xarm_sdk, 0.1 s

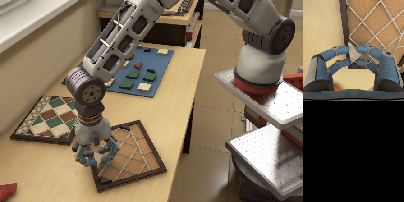R 953 55 40, -1 0 -100, -99 13 1, 13, tips 18 -16 130, 18 13 131, -18 13 131, -18 -14 131. Base. Camera 1085 645 670, -37 -72 -59, -89 46 0
arm.set_servo_cartesian([953.1, 55.0, 39.7, 179.3, -0.2, -97.7])
arm.set_gripper_position(88)
arm.move_thumb(18.1, -15.7, 130.3)
arm.move_index(18.4, 13.3, 130.5)
arm.move_middle(-18.4, 12.9, 130.5)
arm.move_ring(-18.4, -13.9, 130.8)
base.move(0.0, 0.0, 0.0)

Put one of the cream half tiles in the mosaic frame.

arm.set_servo_cartesian([954.1, 55.8, 36.1, 179.5, 0.1, -96.8])
arm.set_gripper_position(0)
arm.move_thumb(18.1, -13.7, 129.4)
arm.move_index(18.4, 6.8, 127.1)
arm.move_middle(-18.4, 10.4, 129.0)
arm.move_ring(-18.4, -7.9, 127.8)
base.move(0.0, -0.1, 0.0)
